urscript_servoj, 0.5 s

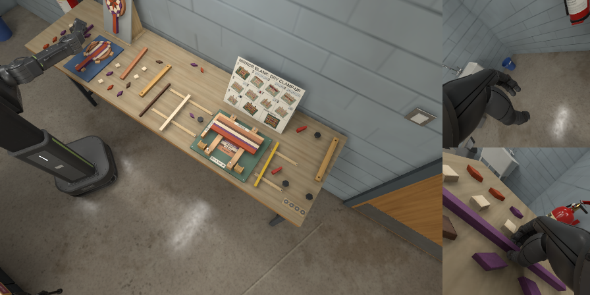R joints 68 60 -87 56 134 -39 -64, 611 -437 15, 15 9 -98, 84 52 17, 7, tips 13 29 104, 20 48 104, 6 48 105, -8 33 52, -18 33 47. L joints 123 68 -115 115 75 -65 51, 523 287 231, 0 0 -100, -100 0 0, 40, tips 13 -13 104, 20 -66 105, 5 -65 105, -9 -34 55, -18 -33 50. Torso joints 735. Base. Camera -1135 -804 1355, 36 -16 -92, -41 -91 0
servoj([1.1919, 1.0465, -1.5229, 0.9687, 2.3448, -0.6722, -1.1145]) # right
rq_move(233) # right
set_thumb([0.013, 0.029, 0.104]) # right
set_index([0.020, 0.048, 0.104]) # right
set_middle([0.006, 0.048, 0.105]) # right
set_ring([-0.008, 0.033, 0.052]) # right
set_little([-0.018, 0.033, 0.047]) # right
servoj([2.1507, 1.1788, -2.0147, 2.0037, 1.3155, -1.1303, 0.8916]) # left
rq_move(129) # left
set_thumb([0.013, -0.013, 0.104]) # left
set_index([0.020, -0.066, 0.105]) # left
set_middle([0.005, -0.065, 0.105]) # left
set_ring([-0.009, -0.034, 0.055]) # left
set_little([-0.018, -0.033, 0.050]) # left
set_torso([0.735])
set_base([0.000, 0.000, 0.0000])

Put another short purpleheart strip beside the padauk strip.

servoj([1.2722, 1.1209, -1.5403, 1.0699, 2.2777, -0.6966, -1.0062]) # right
rq_move(255) # right
set_thumb([0.015, 0.046, 0.096]) # right
set_index([0.018, 0.039, 0.101]) # right
set_middle([0.005, 0.040, 0.100]) # right
set_ring([-0.008, 0.034, 0.048]) # right
set_little([-0.018, 0.034, 0.044]) # right
servoj([2.1515, 1.1807, -2.0146, 2.0059, 1.3150, -1.1310, 0.8920]) # left
rq_move(130) # left
set_base([0.000, 0.000, 0.0001])
